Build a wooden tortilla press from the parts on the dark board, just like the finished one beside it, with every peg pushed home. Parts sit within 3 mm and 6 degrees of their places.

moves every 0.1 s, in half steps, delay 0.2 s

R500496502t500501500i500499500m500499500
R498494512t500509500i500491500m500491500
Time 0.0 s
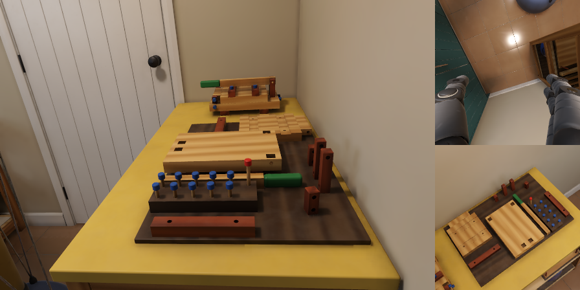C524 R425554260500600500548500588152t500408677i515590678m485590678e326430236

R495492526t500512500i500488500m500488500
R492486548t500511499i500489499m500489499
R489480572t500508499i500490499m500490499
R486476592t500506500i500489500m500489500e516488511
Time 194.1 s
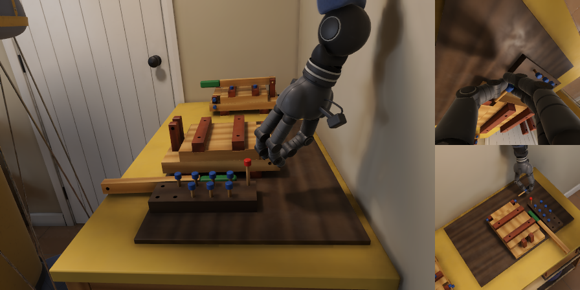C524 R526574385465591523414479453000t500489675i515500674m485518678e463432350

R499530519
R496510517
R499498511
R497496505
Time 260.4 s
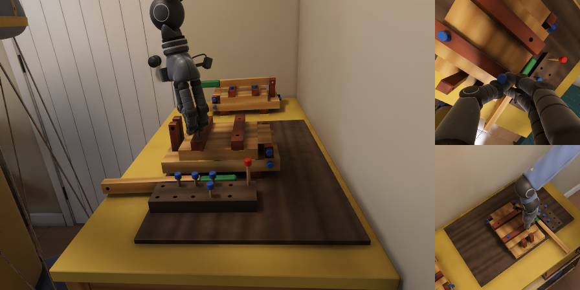C524 R480561418513599491544486411000t500495674i515502675m485503676e456420335

R497498503t500515491i500491495m500487494
R498496501
Rt500514491i500492495m500488494
hold
R497498503t500513491i500493496
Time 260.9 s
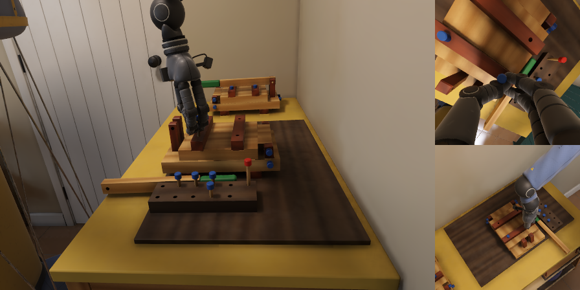C524 R480561418513599491545486412000t500495673i515502675m485502675e455420335

Rm500489495
Rt500510492i500496497m500492496
Rt500498498i500508501m500505500
Rt500482502i500521504m500519503
Rt500476503i500522504m500520503
Rt500479503i500519503m500520503
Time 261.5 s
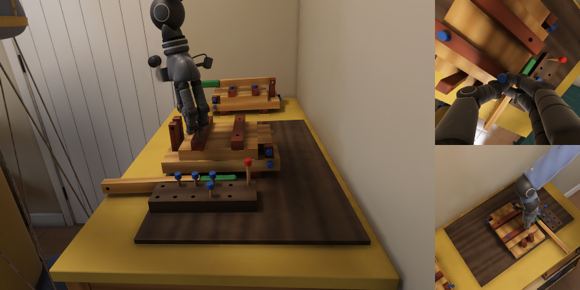C524 R480561418513599491545486412000t500490673i515510676m485508675e455420335

Rt500491501i500510501
Rt500499501i500504501m500505501
Ri500501500
Rt500502501i500499500
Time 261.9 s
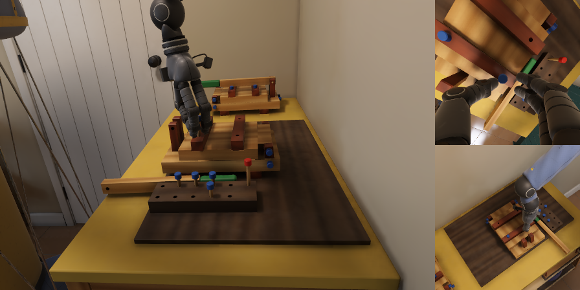C524 R480561418513599491545486412033t500471676i515528679m485527679e455420335

Rm500499500
Ri500498499
Rt500501500
Ri500499500m500499500
hold
Rt500501500i500499500m500499499
hold
Rm500499500
R497492503t500501500i500499500m500499500
R497484505t500508498i500494499m500494499
R497472505t500502500i500498500m500498500
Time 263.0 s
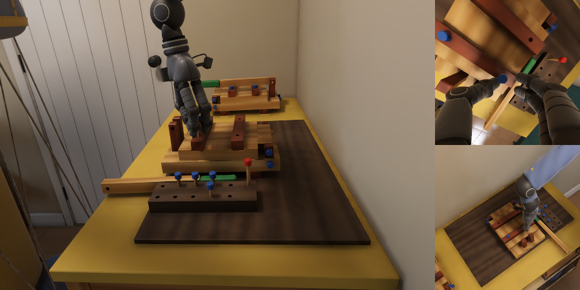C524 R480561418512599491545486412029t500474676i515525678m485525678e455420335

R497460503t500508497i500493498m500493498
R498452501501500502500t500498501i500501501m500501501
R500452500503500503500i500501501
R505460497511500510500m500503501
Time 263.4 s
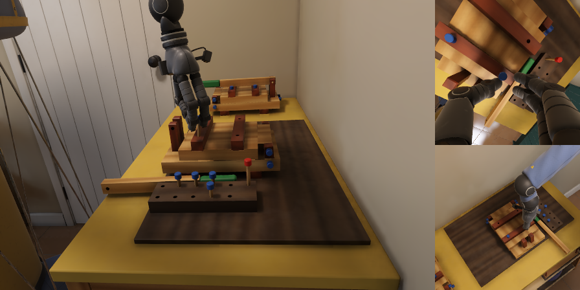C524 R480553419512599491545487412017t500480675i515520677m485520677e455416333

R515480494526500520500i500501500
R525498492536500528500
R529510491541500531500e453526438
R523512494538498525500e464524456
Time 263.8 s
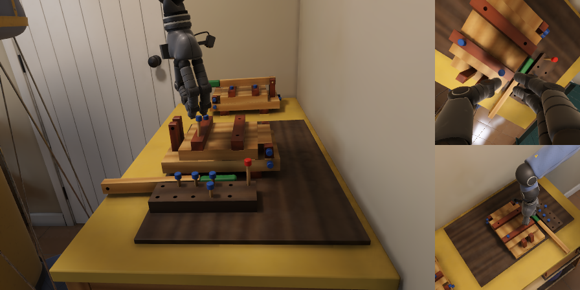C524 R482549418499600507545506411023t500476676i515522678m485522678e447416322

R514512498522500515500
R504508501510500506500
hold
hold
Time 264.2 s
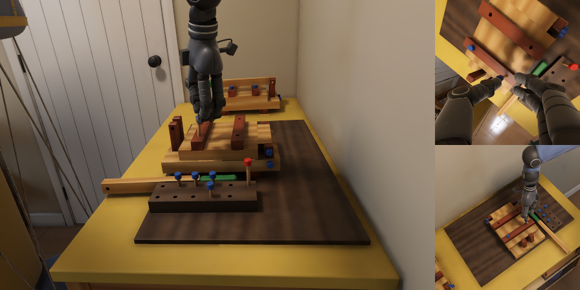C524 R486551417487596524543527414023t500476676i515522678m485522678e442419317

hold
hold
hold
hold
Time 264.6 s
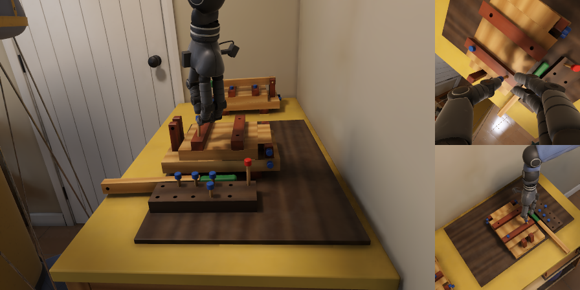C524 R486552417487596525543528414023t500476676i515522678m485522678e442420317

R496500501
R496504501
R496508499
R497508497
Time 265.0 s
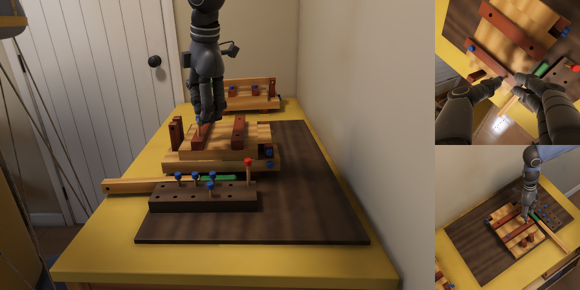C524 R486552417487596525543528414023t500476676i515522678m485522678e442420317

R497512497
R497516497
R497518497t500503500
R497522495t500504500
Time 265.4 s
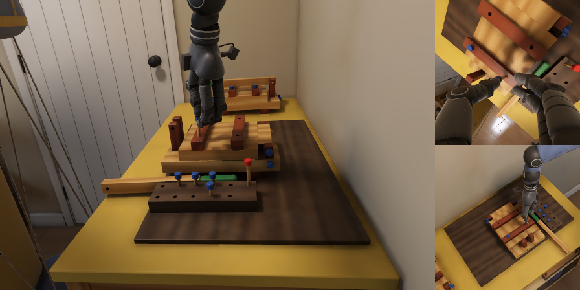C524 R486553417486596526543529415026t500473677i515522678m485522678e442421316

R499498502498500499500t500505500
Rt500506500
Rt500506499
Rt500503499
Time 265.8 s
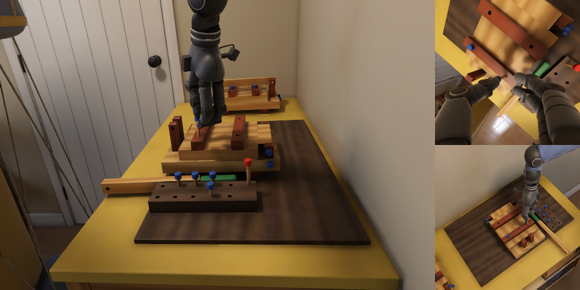C524 R486553417486595527544530415024t500475677i515522678m485522678e441421316

hold
hold
R496494501495502497500t500502500
R497488503
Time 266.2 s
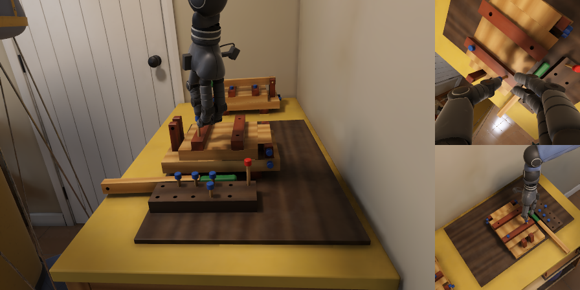C524 R486553417486596526544530415023t500477676i515522678m485522678e441421316

R493480506490500494500t500501500
R487476507483500490500t500499500
R483480513474500486500t500498500
R479490516469500483500
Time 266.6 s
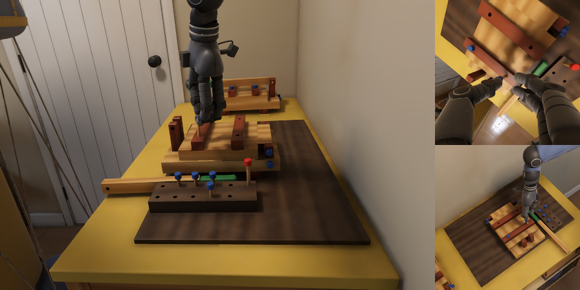C524 R485550417489597521544524413022t500478676i515522678m485522678e443418318

R483498513471500485500
R488498509479500489500
R493498504488500495500
hold
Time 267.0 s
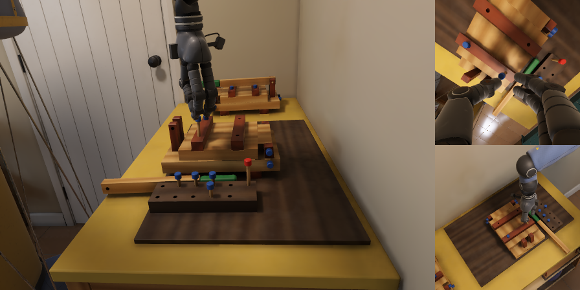C524 R482549419500600502545502411023t500476676i515522678m485522678e451415327

hold
hold
hold
hold
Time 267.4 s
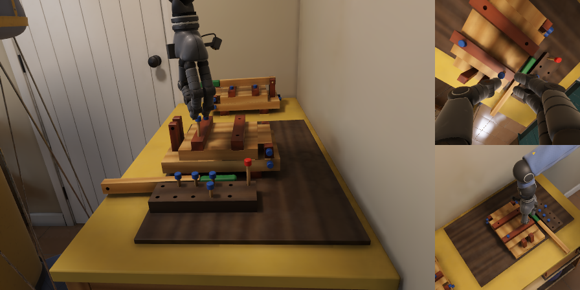C524 R482549419501600499545498411023t500476676i515522678m485522678e451415329

hold
hold
hold
R501498502502494501500
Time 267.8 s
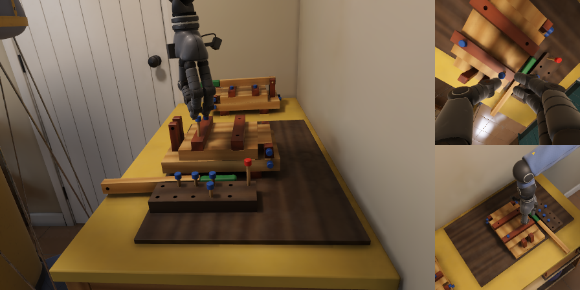C524 R482549419501600499545498411023t500476676i515522678m485522678e452415329

R504498501507486504500
R512502499516472512500e485502473
R520504497523462519500e483504475
R522506498526462520500
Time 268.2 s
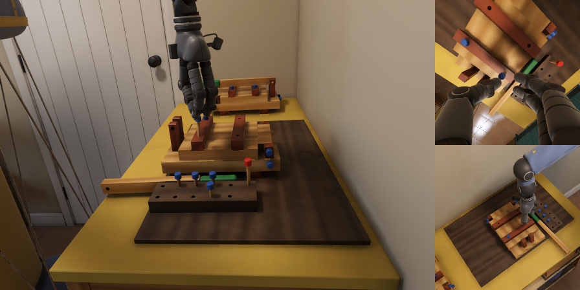C524 R484550419494600506557508419024t500476676i515522678m485522678e450415326

R518510499523468517500
R509508502515480511500
R503506503
hold
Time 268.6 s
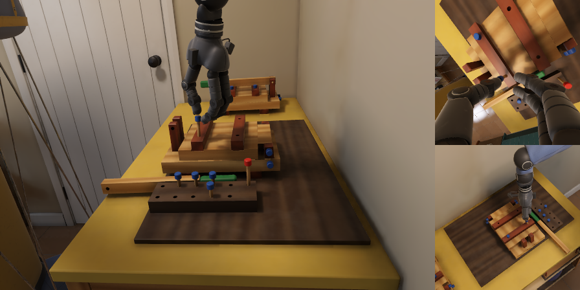C524 R487552419482597517570525433024t500476676i515522678m485522678e449417325

hold
hold
hold
hold
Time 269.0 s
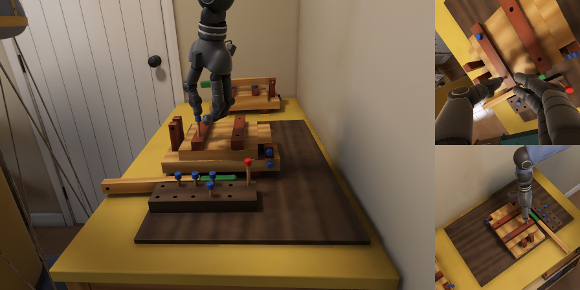C524 R487552419482597518570526434024t500476676i515522678m485522678e449417325

R496500501
R496504501
R498508499500498500500
R498510499
R498512499500500500500
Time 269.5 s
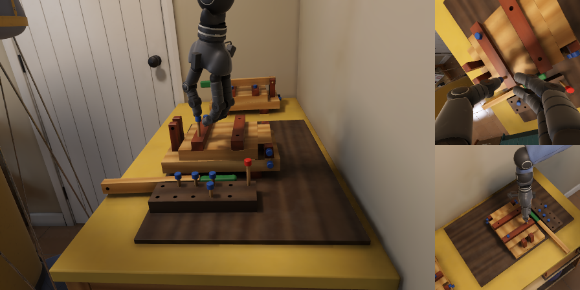C524 R487553419481597518571526434025t500475676i515522678m485522678e449418325

R496516499
R498518499t500502501
R498518499
R496522499
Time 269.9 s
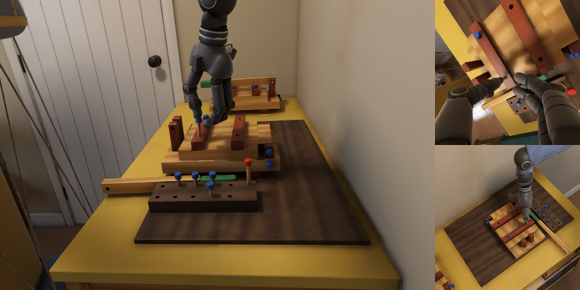C524 R487554418481596519570527434024t500476676i515522678m485522678e449419325

R496522499
R496520499
R496520499498500499500t500500501
R498522501
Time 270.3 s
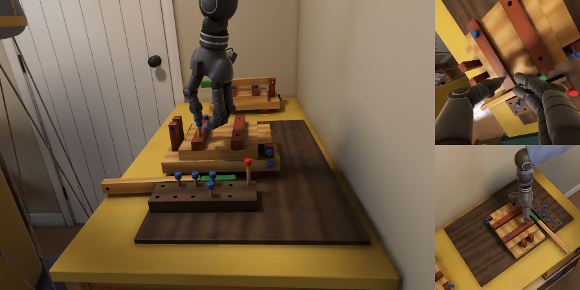C524 R487557418480596519570527434023t500477676i515522678m485522678e449420325

R498520501499500498500
R496520501
R496522499
R498520499498500499500
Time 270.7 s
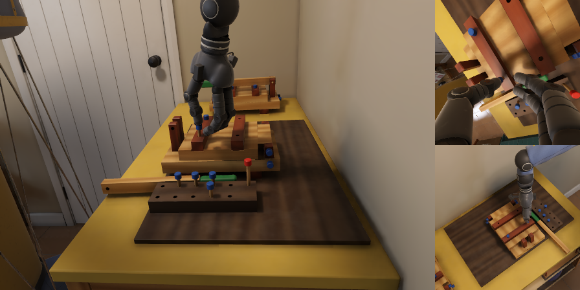C524 R487559417480596520570528435024t500476677i515522678m485522678e449422325

R498516501
R496516501
R496516499
R498514499t500502500
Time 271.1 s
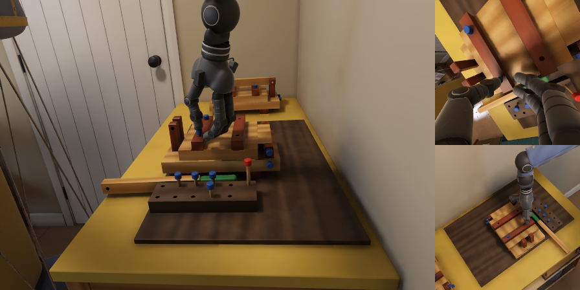C524 R487562417479596519570528435024t500475677i515522678m485522678e449423326

hold
hold
R496500501t500503500
R496492499
R493482489495506495500
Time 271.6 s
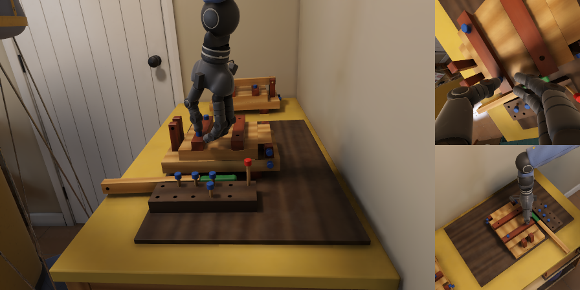C524 R487562417479596519570528435025t500475677i515522678m485522678e449423326

R487474472491516490500t500503499
R474474447488528487500t500502499
R464482427483538484500t500499500e446486435
R465504420478546481500t500498500e453494448
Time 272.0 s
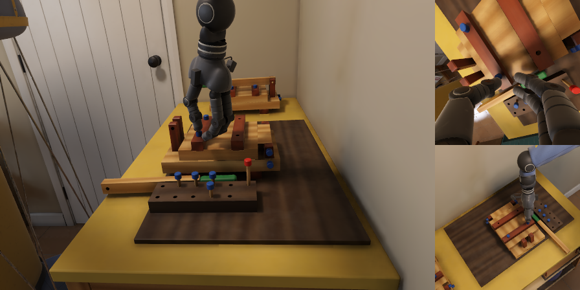C524 R485559410487598516564520426022t500478677i515522678m485522678e443421318

R469528429475548482500
R477550450475546484500
R486564471476542486500
R492556486481530490500
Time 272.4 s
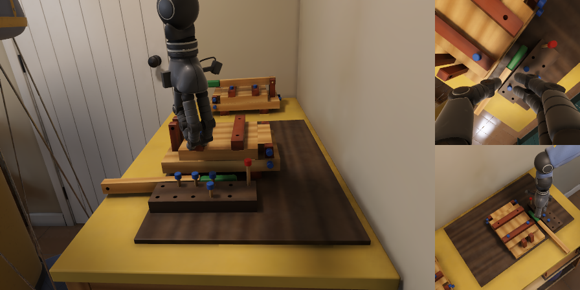C524 R479564395503600501536500407024t500476677i515522678m485522678e437422311

R494538493488518495500
R494516500495508497500
R494504500
R496498501
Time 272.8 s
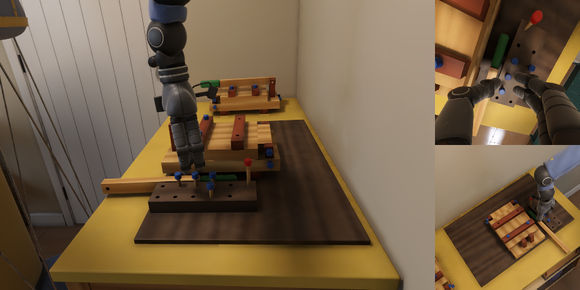C524 R478573392507599491521490403024t500476677i515522678m485522678e441427316

hold
hold
hold
hold
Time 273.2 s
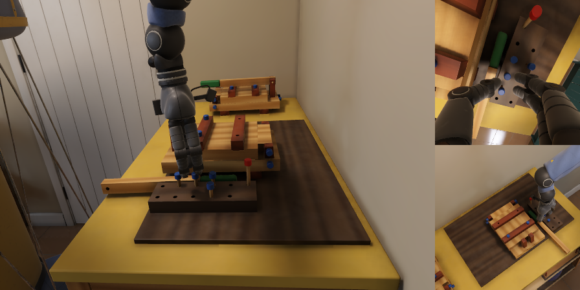C524 R478573392507599491521490403024t500476677i515522678m485522678e441427316

hold
hold
R499502502500502500500
R499508502
R499516502502502501500
